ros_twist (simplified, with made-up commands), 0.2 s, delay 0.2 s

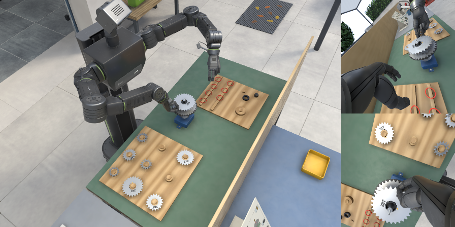R 440 59 178, 25 89 -38, -6 -38 -92, 0, tips 19 58 91, 19 63 105, 3 62 106, -8 27 57, -17 28 51. L 454 297 212, 0 0 -100, -66 75 0, 49, tips 13 -9 104, 20 -70 105, 5 -70 105, -8 -33 55, -18 -33 50. Base. Camera 1067 -626 1259, -45 44 -78, 74 67 -4

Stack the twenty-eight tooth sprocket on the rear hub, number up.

right_twist: {linear: {x: 0.000, y: 0.000, z: 0.000}, angular: {x: 0.00, y: 0.00, z: 0.00}}
right_gripper: {position: 0.000}
right_thumb: {thumb_x: 0.000, thumb_y: 0.000, thumb_z: 0.000}
right_index: {index_x: 0.000, index_y: 0.000, index_z: 0.000}
right_middle: {middle_x: 0.000, middle_y: 0.000, middle_z: 0.000}
right_ring: {ring_x: 0.000, ring_y: 0.000, ring_z: 0.000}
right_little: {little_x: 0.000, little_y: 0.000, little_z: 0.000}
left_twist: {linear: {x: 0.000, y: 0.000, z: 0.000}, angular: {x: 0.00, y: 0.00, z: 0.00}}
left_gripper: {position: 0.049}
left_thumb: {thumb_x: 0.000, thumb_y: 0.000, thumb_z: 0.000}
left_index: {index_x: 0.000, index_y: 0.000, index_z: 0.000}
left_middle: {middle_x: 0.000, middle_y: 0.000, middle_z: 0.000}
left_ring: {ring_x: 0.000, ring_y: 0.000, ring_z: 0.000}
left_little: {little_x: 0.000, little_y: 0.000, little_z: 0.000}
cmd_vel: {linear: {x: 0.000, y: 0.000}, angular: {z: 0.00}}
